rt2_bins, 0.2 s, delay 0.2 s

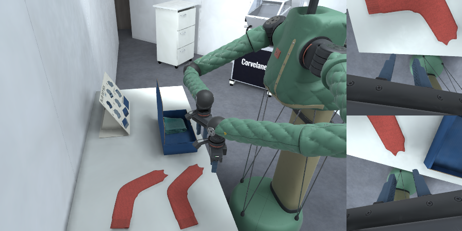R 588 157 201, 0 0 -100, 50 -87 0, 36. L 591 388 202, 0 0 -100, -18 -98 0, 36. Base. Camera 885 1196 1013, -12 -83 -55, -99 14 0

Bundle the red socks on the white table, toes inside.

0 151 135 116 126 119 76 172 169 137 115 127 122 128 172 128 128 128
